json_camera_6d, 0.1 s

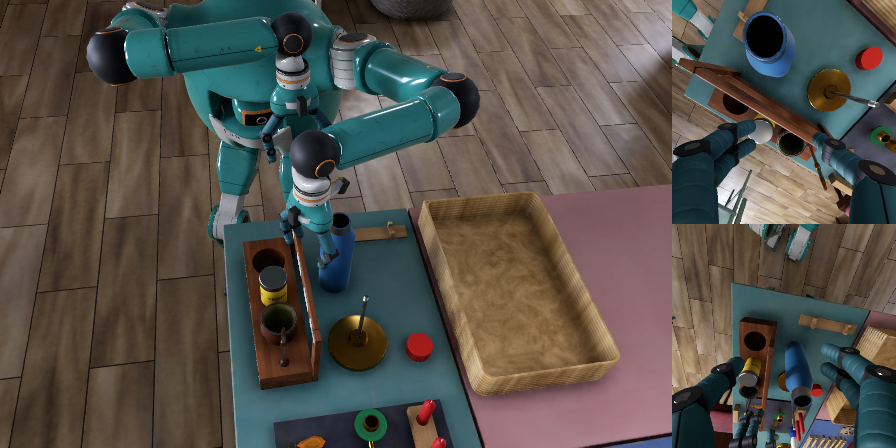R -76 -147 1134, 0 73 68, 92 -27 30, 84, tips 0 -53 146, 12 48 147, -12 48 147. L -50 43 1037, -7 62 78, 66 62 -43, 62, tips 0 40 145, 12 -39 147, -12 -39 147. Base. Camera 1069, 6 -62 -78
{"right": {"position": [-0.076, -0.147, 1.134], "rotation": [-0.399, -0.623, 0.673, 0.917, -0.269, 0.295], "gripper": 0.084, "thumb": [0.000, -0.053, 0.146], "index": [0.012, 0.048, 0.147], "middle": [-0.012, 0.048, 0.147]}, "left": {"position": [-0.050, 0.043, 1.037], "rotation": [0.750, -0.481, 0.455, 0.658, 0.617, -0.432], "gripper": 0.062, "thumb": [0.000, 0.040, 0.145], "index": [0.012, -0.039, 0.147], "middle": [-0.012, -0.039, 0.147]}, "base": [0.000, 0.000, 0.000]}

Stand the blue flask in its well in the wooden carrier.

{"right": {"position": [-0.035, -0.105, 1.111], "rotation": [-0.523, -0.537, 0.662, 0.851, -0.372, 0.370], "gripper": 0.084, "thumb": [0.000, -0.051, 0.145], "index": [0.012, 0.050, 0.147], "middle": [-0.012, 0.050, 0.147]}, "left": {"position": [0.012, 0.046, 1.028], "rotation": [0.750, -0.482, 0.453, 0.658, 0.617, -0.433], "gripper": 0.062, "thumb": [0.000, 0.041, 0.145], "index": [0.012, -0.039, 0.147], "middle": [-0.012, -0.040, 0.147]}, "base": [0.000, 0.000, 0.000]}
